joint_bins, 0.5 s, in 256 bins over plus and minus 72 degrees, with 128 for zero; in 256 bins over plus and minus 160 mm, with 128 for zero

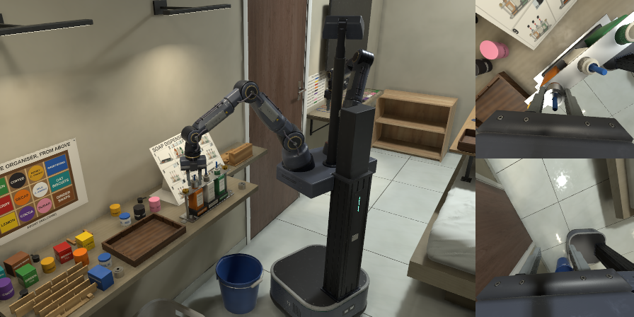R joints 34 15 8 95 -22 63 70, 402 -439 197, 0 0 -100, -100 -4 0, 55. L joints 68 23 -22 75 8 63 -114, 117 703 158, 0 0 -100, -43 -90 0, 36. Torso joints 580. Base. Camera -1305 1410 982, 76 -50 -41, -56 -83 -2

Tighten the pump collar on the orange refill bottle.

128 128 128 128 128 128 128 128 129 128 129 128 127 128 122 62 128 128 128 128
